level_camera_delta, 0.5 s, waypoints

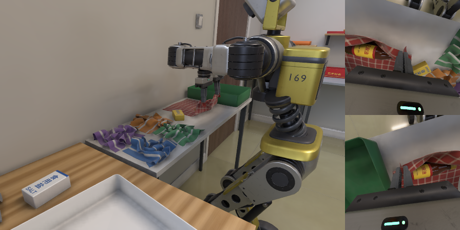R 271 316 1220, 14 98 -11, -58 0 -81, 7. L 169 318 1077, 4 100 -3, -58 0 -81, 2. Base. Camera 413, 0 35 94, 100 -1 0

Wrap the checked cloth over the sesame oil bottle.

R466508524491500486499 L468508522499500497498 B500500500
